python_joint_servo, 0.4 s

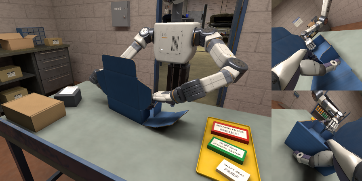R joints 40 25 -33 72 90 -76 -72, 576 -102 5, 4 30 -95, 1 95 30, 1, tips 86 17 101, 19 32 98, 6 34 96, -9 32 92, -23 41 97. L joints 62 35 -63 62 120 -78 -84, 593 151 67, -4 -31 -95, 14 94 -31, 45, tips 89 -19 99, 21 -80 126, 4 -78 126, -13 -77 121, -28 -81 109. Torso joints 660. Base. Camera 1185 427 450, -76 -52 -40, -56 83 -1
right.servo_j([0.692, 0.438, -0.575, 1.265, 1.562, -1.333, -1.263])
right.gripper.move(0.001)
right.move_thumb(0.086, 0.017, 0.101)
right.move_index(0.019, 0.032, 0.098)
right.move_middle(0.006, 0.034, 0.096)
right.move_ring(-0.009, 0.032, 0.092)
right.move_little(-0.023, 0.041, 0.097)
left.servo_j([1.090, 0.613, -1.093, 1.075, 2.099, -1.366, -1.463])
left.gripper.move(0.045)
left.move_thumb(0.089, -0.019, 0.099)
left.move_index(0.021, -0.080, 0.126)
left.move_middle(0.004, -0.078, 0.126)
left.move_ring(-0.013, -0.077, 0.121)
left.move_little(-0.028, -0.081, 0.109)
torso.move(0.660)
base.move(0.000, 0.000, 0.000)

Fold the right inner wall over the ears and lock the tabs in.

right.servo_j([0.659, 0.418, -0.563, 1.190, 1.592, -1.324, -1.335])
right.gripper.move(0.000)
right.move_thumb(0.081, 0.017, 0.106)
right.move_index(0.019, 0.030, 0.095)
right.move_little(-0.020, 0.042, 0.097)
left.servo_j([1.157, 0.672, -1.056, 0.945, 2.159, -1.540, -1.537])
left.move_index(0.021, -0.079, 0.126)
left.move_ring(-0.013, -0.078, 0.122)
left.move_little(-0.027, -0.080, 0.109)
torso.move(0.658)
